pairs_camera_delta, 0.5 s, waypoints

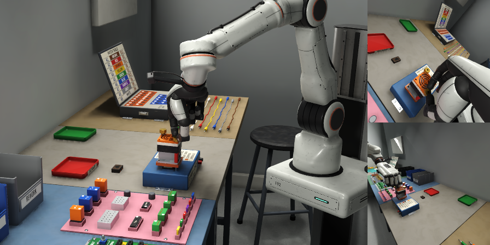R -16 49 1475, -2 96 29, -18 -29 94, 1, tips 17 50 155, 26 82 156, 9 62 96, -14 57 86, -30 57 77. Base. Camera 1434, 1 -96 -29

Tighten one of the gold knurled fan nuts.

position x=+1 y=+3 z=-2 rotation rx=-0.3 ry=+35.4 rz=+10.2 grip=-1 thumb thumb_x=+13 thumb_y=+28 thumb_z=-17 index index_x=+4 index_y=-24 index_z=-15 middle middle_x=+0 middle_y=+1 middle_z=-7 ring ring_x=-1 ring_y=+3 ring_z=-6 little little_x=-1 little_y=+2 little_z=-5 | base forward=+0 left=+0 turn_left=+0.0
